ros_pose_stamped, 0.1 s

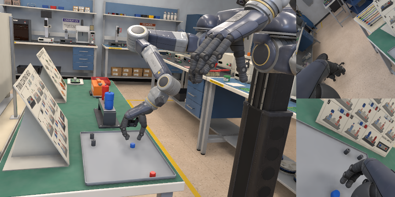R 423 -48 909, 0 0 -100, 94 -34 0, 28, tips 15 25 125, 23 69 126, 6 68 125, -10 40 66, -21 39 60. L 361 381 1226, 0 0 -100, -100 0 0, 96, tips 15 12 123, 21 -106 124, 4 -106 125, -13 -107 122, -28 -104 102. Base. Camera 664 867 1314, -29 -92 -26, -96 28 8
right_pose: {position: {x: 0.4226, y: -0.0483, z: 0.9091}, orientation: {x: 0.819, y: 0.574, z: 0.000, w: 0.002}}
right_gripper: {position: 0.0282}
right_thumb: {thumb_x: 0.0152, thumb_y: 0.0254, thumb_z: 0.1245}
right_index: {index_x: 0.0233, index_y: 0.0688, index_z: 0.1258}
right_middle: {middle_x: 0.0063, middle_y: 0.0684, middle_z: 0.1253}
right_ring: {ring_x: -0.0100, ring_y: 0.0402, ring_z: 0.0661}
right_little: {little_x: -0.0213, little_y: 0.0393, little_z: 0.0597}
left_pose: {position: {x: 0.3614, y: 0.3812, z: 1.2259}, orientation: {x: 0.706, y: -0.709, z: -0.002, w: 0.001}}
left_gripper: {position: 0.0960}
left_thumb: {thumb_x: 0.0151, thumb_y: 0.0120, thumb_z: 0.1231}
left_index: {index_x: 0.0211, index_y: -0.1057, index_z: 0.1242}
left_middle: {middle_x: 0.0040, middle_y: -0.1062, middle_z: 0.1253}
left_ring: {ring_x: -0.0125, ring_y: -0.1069, ring_z: 0.1215}
left_little: {little_x: -0.0281, little_y: -0.1044, little_z: 0.1022}
base: {forward: 0.0000, left: 0.0000, turn_left: 0.000}

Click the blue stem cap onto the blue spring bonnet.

right_pose: {position: {x: 0.4223, y: -0.0486, z: 0.8990}, orientation: {x: 0.819, y: 0.574, z: 0.000, w: 0.002}}
right_gripper: {position: 0.0283}
right_thumb: {thumb_x: 0.0153, thumb_y: 0.0251, thumb_z: 0.1246}
right_index: {index_x: 0.0241, index_y: 0.0686, index_z: 0.1260}
right_middle: {middle_x: 0.0062, middle_y: 0.0684, middle_z: 0.1255}
right_little: {little_x: -0.0211, little_y: 0.0393, little_z: 0.0598}
left_pose: {position: {x: 0.3614, y: 0.3812, z: 1.2259}, orientation: {x: 0.706, y: -0.709, z: -0.002, w: 0.000}}
